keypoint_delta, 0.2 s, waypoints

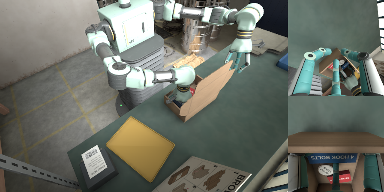R 132 705 470, 0 100 0, -10 0 100, 77, tips 0 -44 147, 38 21 146, -45 26 147. L 408 559 578, -4 94 -35, 47 -29 -84, 29, tips 0 23 146, 20 -11 147, -20 -11 147. Base. Camera 1503, -8 78 61, 100 10 0

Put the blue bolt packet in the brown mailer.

R499464500500501505501501496t500504500i496499501m503498500 L500500500498501504502499496t500500500i500500500m500500499 B500500500
